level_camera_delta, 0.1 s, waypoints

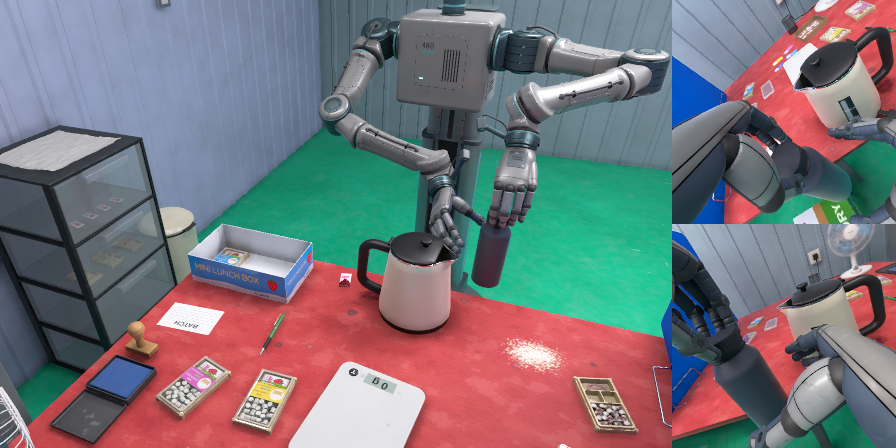R 288 567 865, 62 46 -63, -69 -4 -72, 93, tips 15 -10 122, 22 104 119, 4 105 123, -12 105 120, -28 102 98. L 322 492 830, -1 100 0, 38 1 93, 36, tips 16 -22 121, 23 -73 123, 4 -73 124, -12 -65 120, -28 -67 108. Camera 677, -1 52 85, 100 2 0

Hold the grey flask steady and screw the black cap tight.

R499500501500500501500t500500500i500500500m500500500r500500500l500500500 L500498499500500500486t505457479i498528492m501521493r500500500l500499500
